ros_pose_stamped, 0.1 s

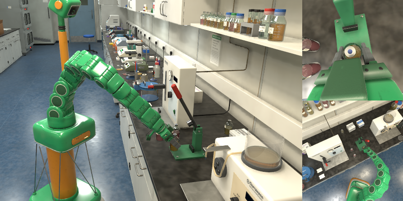R 757 190 70, 48 47 -74, 71 -70 1, 54. Camera 1360 -994 810, -51 79 -35, 84 55 2
pose: {position: {x: 0.7569, y: 0.1898, z: 0.0699}, orientation: {x: -0.861, y: -0.359, z: -0.334, w: 0.136}}
gripper: {position: 0.0536}

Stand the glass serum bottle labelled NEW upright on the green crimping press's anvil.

pose: {position: {x: 0.7655, y: 0.1991, z: 0.0691}, orientation: {x: -0.861, y: -0.359, z: -0.334, w: 0.136}}
gripper: {position: 0.0437}
